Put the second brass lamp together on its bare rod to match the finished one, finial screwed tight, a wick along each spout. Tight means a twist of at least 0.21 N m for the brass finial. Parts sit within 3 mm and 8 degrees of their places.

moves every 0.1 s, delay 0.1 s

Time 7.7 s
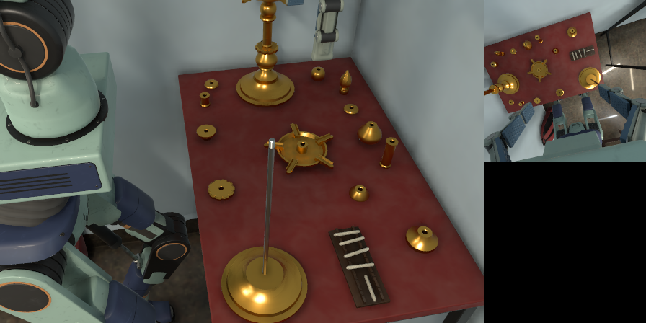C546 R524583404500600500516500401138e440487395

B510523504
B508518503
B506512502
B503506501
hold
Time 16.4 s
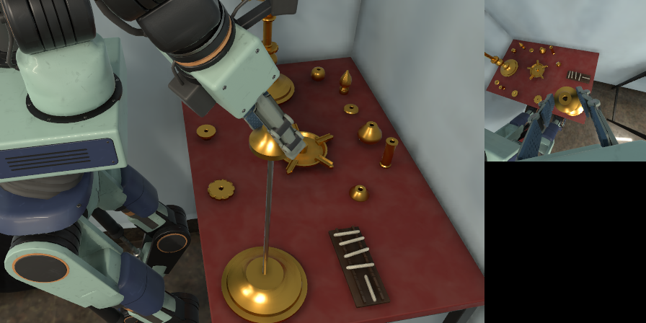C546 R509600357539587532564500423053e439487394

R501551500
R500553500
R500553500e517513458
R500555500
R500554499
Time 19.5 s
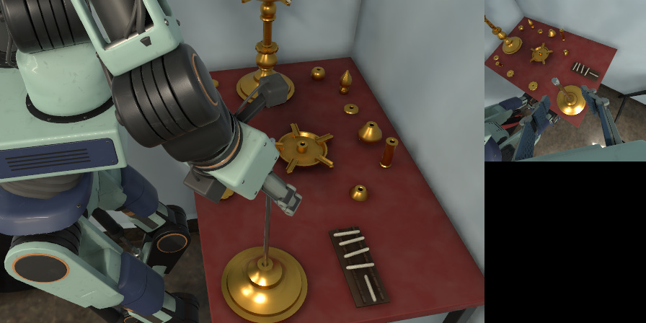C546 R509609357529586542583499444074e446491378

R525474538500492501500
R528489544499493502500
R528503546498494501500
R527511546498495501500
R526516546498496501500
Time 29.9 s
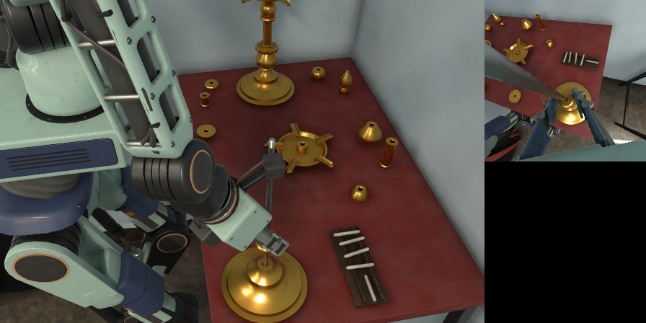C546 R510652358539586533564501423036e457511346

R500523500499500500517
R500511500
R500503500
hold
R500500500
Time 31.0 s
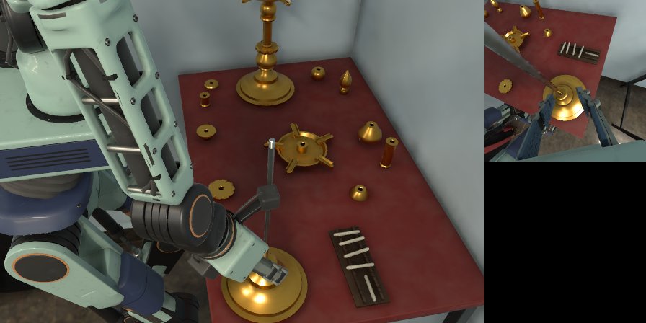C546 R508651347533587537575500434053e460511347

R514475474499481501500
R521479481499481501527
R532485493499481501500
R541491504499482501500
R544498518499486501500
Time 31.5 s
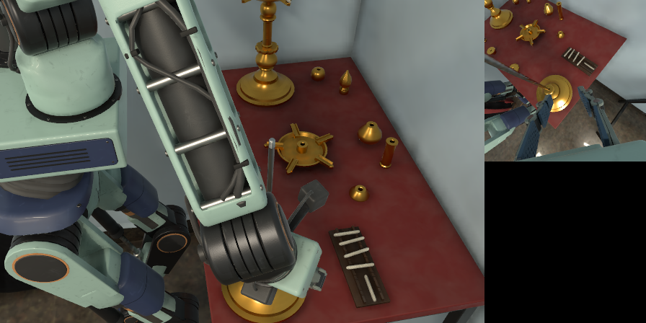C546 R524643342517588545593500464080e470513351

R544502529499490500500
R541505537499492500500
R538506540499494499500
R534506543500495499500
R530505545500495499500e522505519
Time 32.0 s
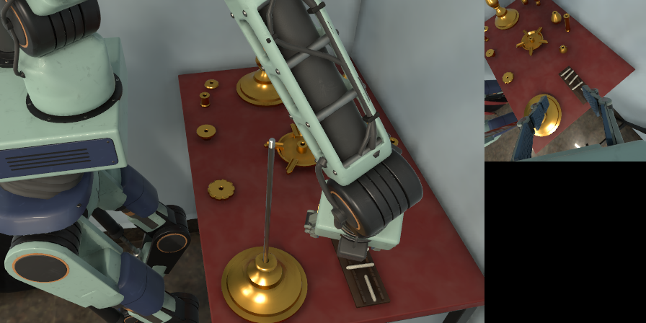C546 R545645363511588546597500477080e484518357

R527504547500495500500
R524503549500495500500
R522503550500495499500
R520502551500496499500
R519502553501496499500
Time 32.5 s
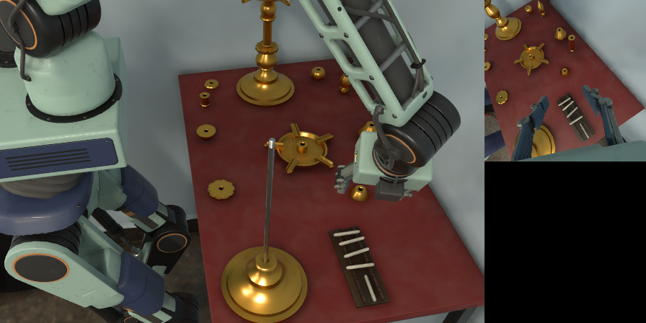C546 R557647387507588547599500485080e494520369

R517502553501496500500
R516504551501496500500
R515504551500497499500
R514506553501498499500
R513508553e515510526
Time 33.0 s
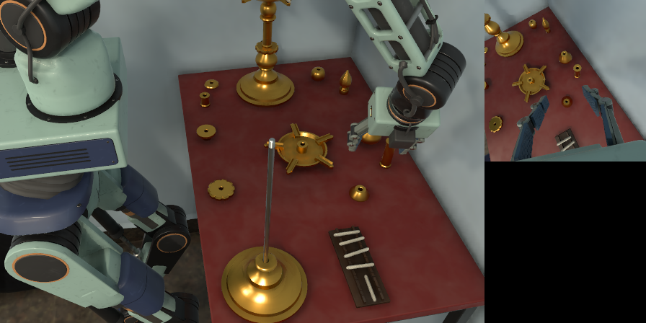C546 R566650419504587549600500492080e503524380

R513512552
R513516549
R512520546501501500500
R510523541
R507522530501500499500
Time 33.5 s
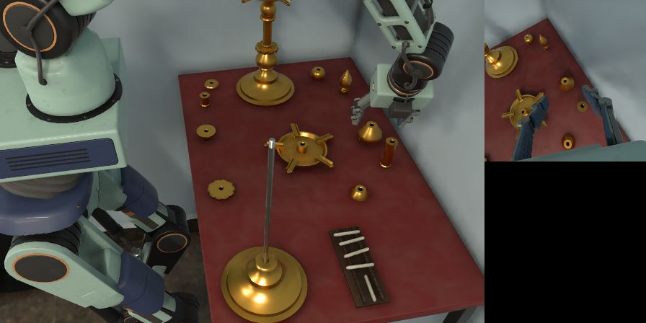C546 R573660444503587549600501491080e512533394

R504518518
R501510507
hold
R500500500
hold
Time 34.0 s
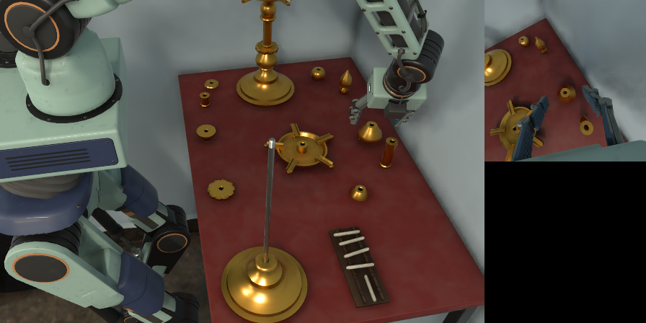C546 R573664447504587550600500491080e514537395

R500501501
R500508507
R500516513
R500523510
R500526502
R500523499
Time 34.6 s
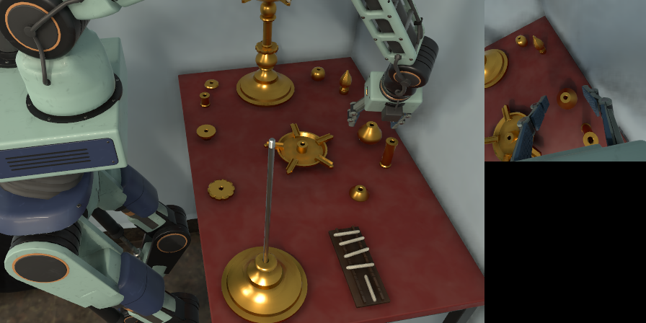C546 R573673451504587550600500492080e517545397

R500516500
R500507500
R500502499
hold
R500500500
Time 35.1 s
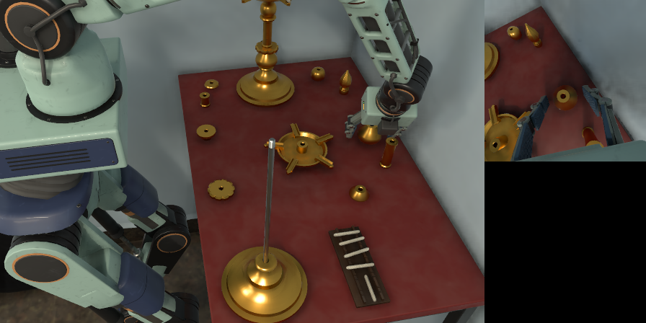C546 R573677451504587550600500491080e519548396

R500500500500500500460
hold
R500500500
hold
hold
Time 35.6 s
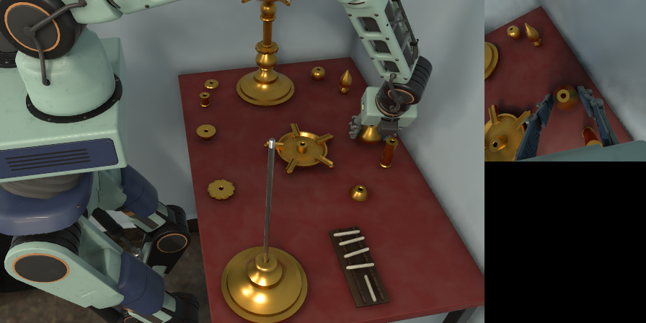C546 R573677451504587550600500491055e519548396

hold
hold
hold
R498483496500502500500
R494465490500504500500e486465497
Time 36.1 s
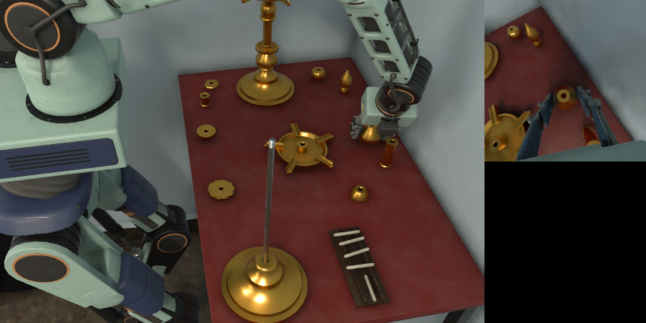C546 R573675450505587550600500490054e518546396

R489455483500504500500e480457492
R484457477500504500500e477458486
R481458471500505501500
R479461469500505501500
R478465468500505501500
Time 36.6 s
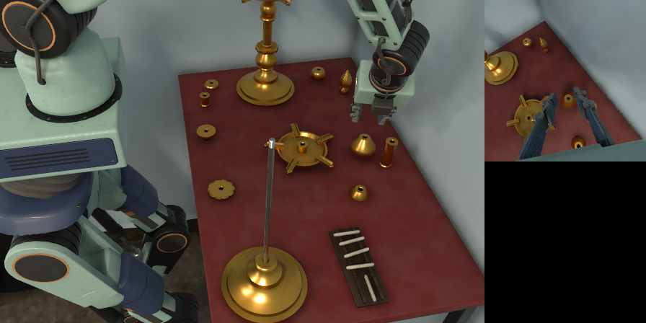C546 R563650435511587548598499480040e504522389

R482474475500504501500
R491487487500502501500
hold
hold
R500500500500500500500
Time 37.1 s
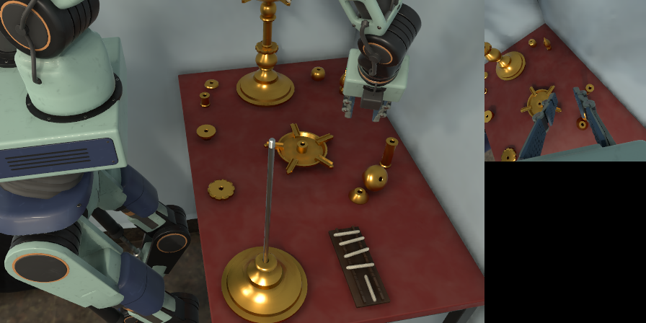C546 R560645430511587548597500477040e497516386

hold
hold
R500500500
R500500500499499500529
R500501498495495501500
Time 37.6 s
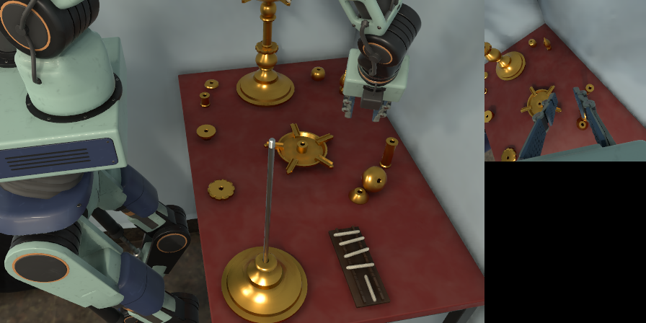C546 R560645430512587547597500477041e497515386

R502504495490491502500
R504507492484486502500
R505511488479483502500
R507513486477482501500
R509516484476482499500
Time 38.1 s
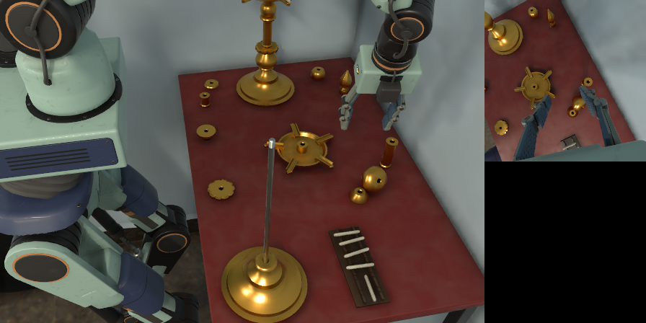C546 R562650424499599516600500507069e501518404

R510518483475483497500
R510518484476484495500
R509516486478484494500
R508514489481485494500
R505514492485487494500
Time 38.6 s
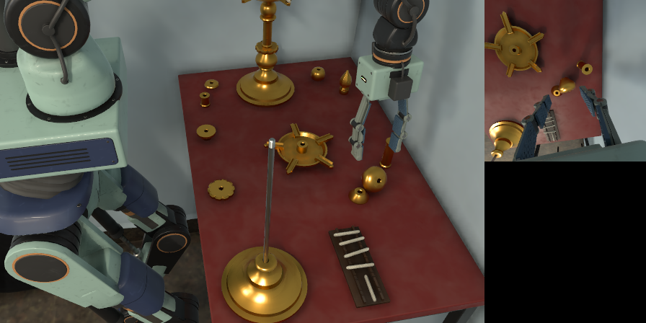C546 R567659417508597479594500535069e503525426

R503512496489490495500
R501510498493494497500
R501508499495496498500
R501506499
R500503499499499499500
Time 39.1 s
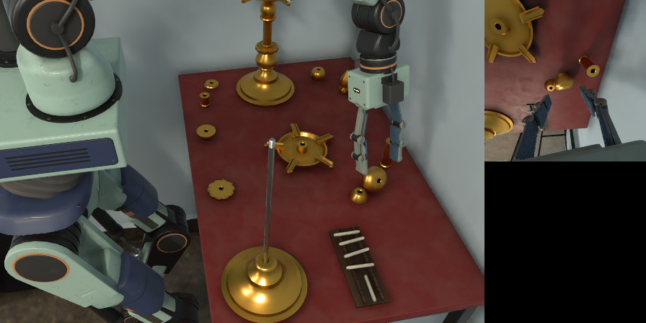C546 R568663416514594470590500544069e502529436

R500501500499499499500
hold
hold
hold
hold
hold
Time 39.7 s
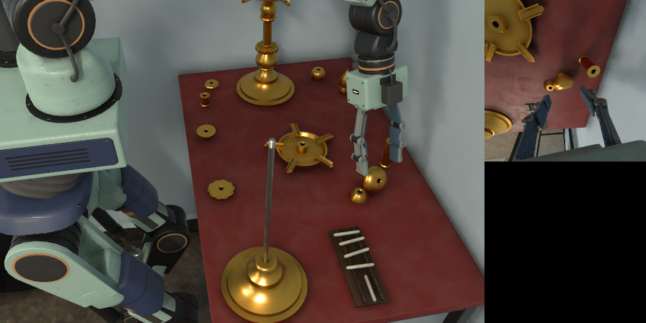C546 R568664416515594469590500544069e502529437

R499501500
hold
hold
R500514501
R500527501
R500528501500499500500
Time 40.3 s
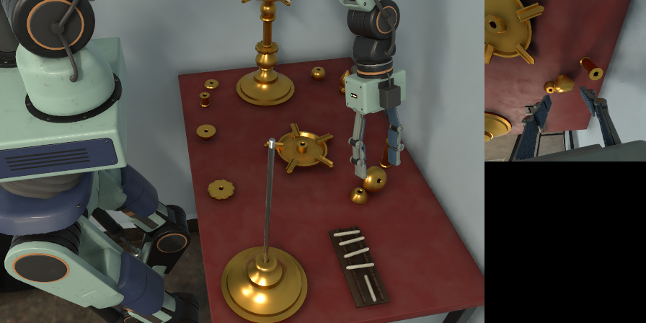C546 R567670416515594469590501544069e504534438

R501518501
R500509500
R500503500
hold
hold
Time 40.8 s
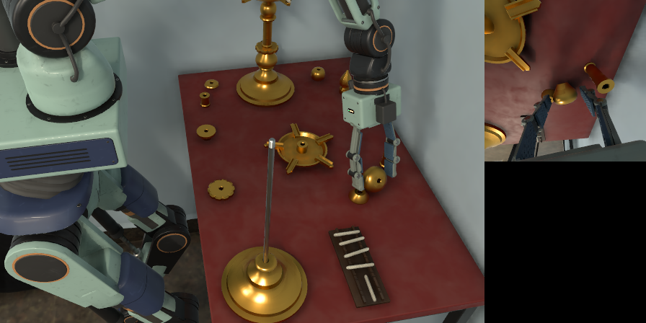C546 R567675416515594469589500545069e506537439

R500500500500500500471
hold
hold
hold
R500500500
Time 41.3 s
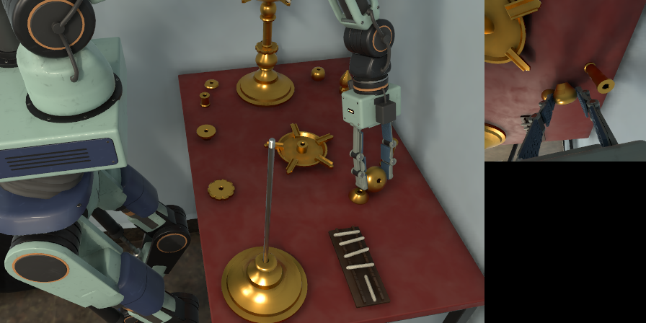C546 R568675416515594469589500545051e506537439

hold
hold
hold
R501487496505505502500e502489482
R503475491511511505500e505478460
R507472483516515506500
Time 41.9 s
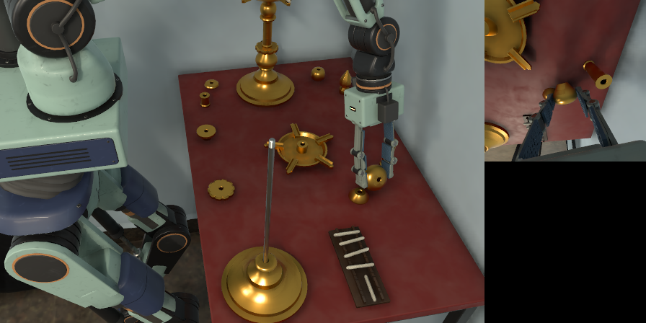C546 R568670414510596475592500538051e507533431

R509478478518517506500
R510485475520518505500
R511489473521518504500
R511493472522517503500
R511495472523516501500
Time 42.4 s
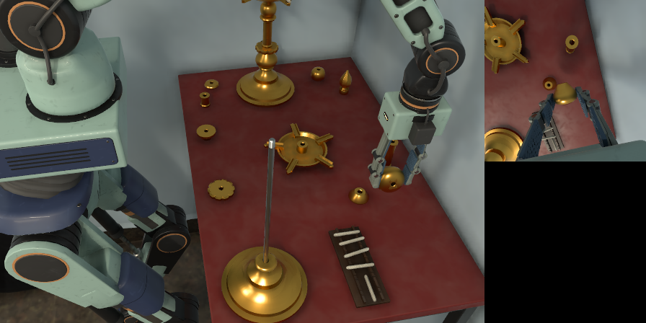C546 R573662400499599515600501504051e511531396

R511497472523516499500
R510499471523516498500
R510502470523516497500
R510504470523515496500
R510507471522516494500
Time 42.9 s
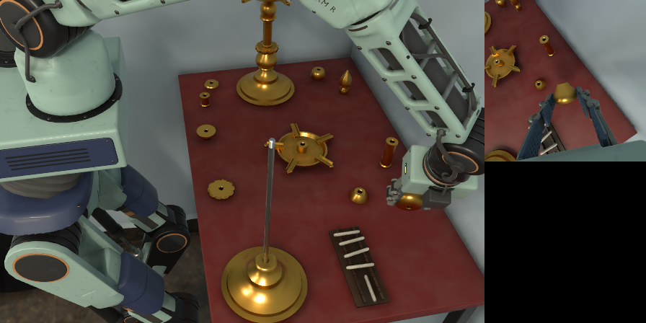C546 R578664384513584553597501475051e507543362

R509508472522517493500
R508510473521517492500
R507511476519516491500
R505512480517515491500
R504512485514514492500
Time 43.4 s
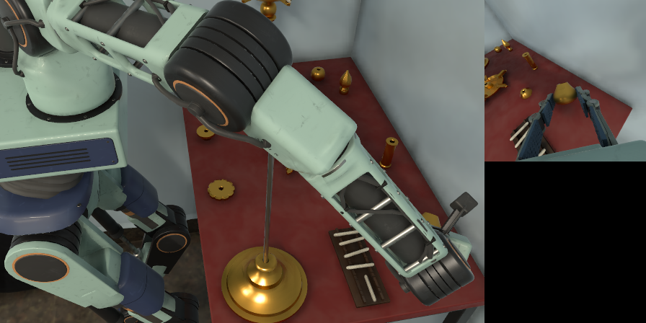C546 R582670371542557570586500448051e494564338

R502511491509510494500e484525482
R501508497505505496500e492516492
R500505499503503498500
R500503500502502499500
hold
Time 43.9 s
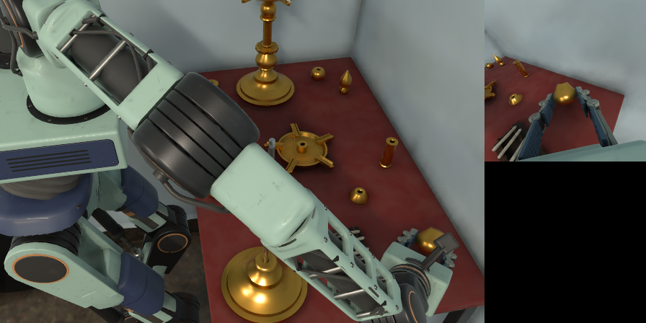C546 R582673370551550570581500441051e489573332

hold
hold
R499504499
R499508500
R500508500
R500505500500500500515
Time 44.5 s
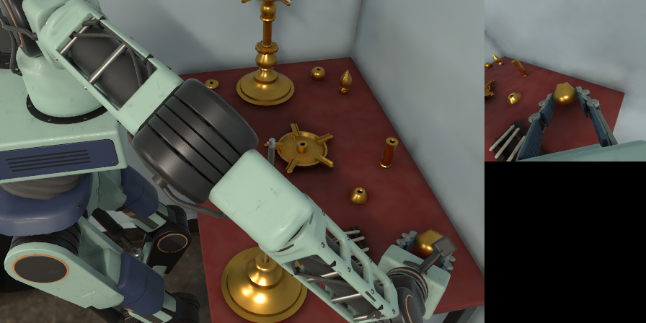C546 R582676370551549570581500441051e489576332

R500502500
hold
hold
hold
hold
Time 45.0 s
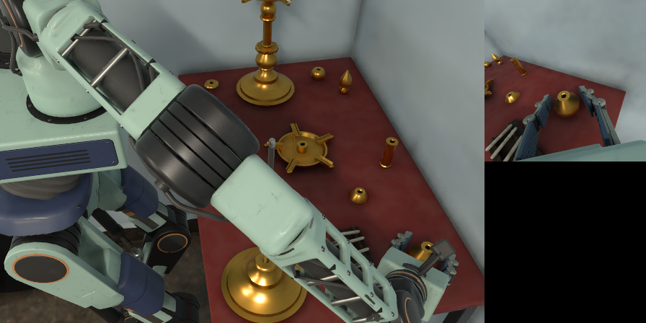C546 R583677370551549570581500441066e489576332

R500501500496500503504
R499501499491500507500
R499501499487500509500
R499501499486500510500
R499501499486500510500
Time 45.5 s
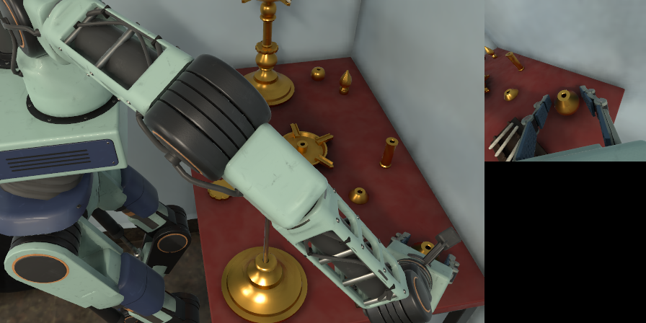C546 R582677370545564563581500441070e495564338

R499500498486500510500
R500501498486500510500
R500500499487500509500
R500500499490500507500
R500500499493500505500
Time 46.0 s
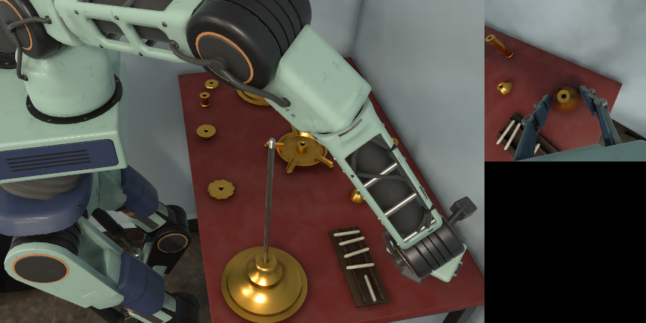C546 R582677369532584543581500441070e504552353

hold
hold
hold
hold
R500500500500499500470
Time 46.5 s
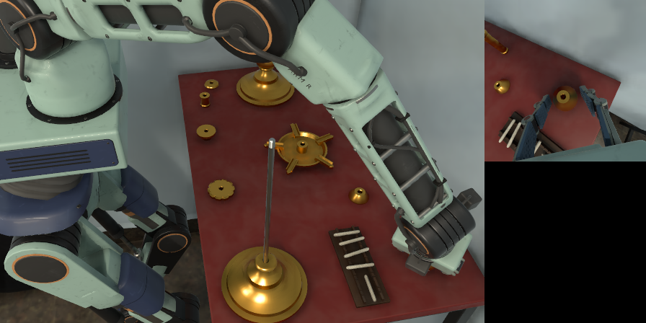C546 R582678369530586541581500441070e505551356

hold
hold
hold
hold
hold
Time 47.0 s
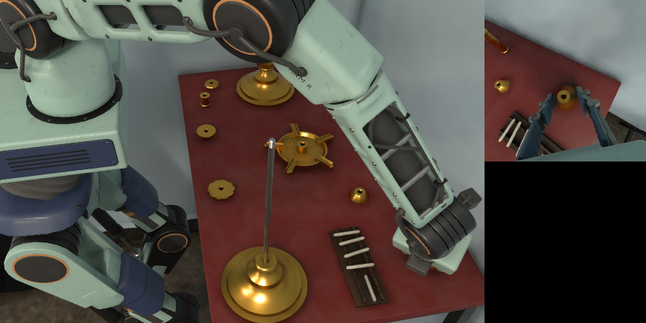C546 R582678369529586541581500442051e505551356

hold
hold
R495482499500501500500
R489464498
R482452496499501500500
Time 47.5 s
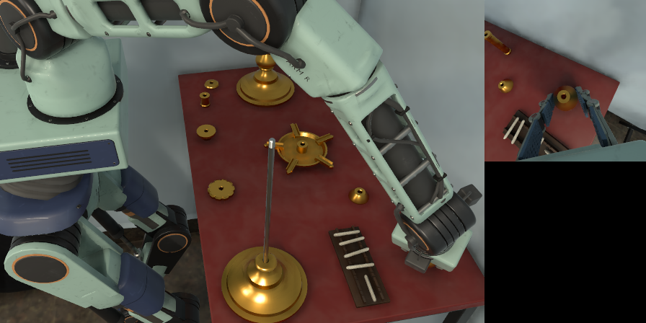C546 R578668368530587540580499440051e502544356

R477450496500501501500
R474451496501501501500e475454507
R471451495501502500500
R470453495
R469454494500501501500
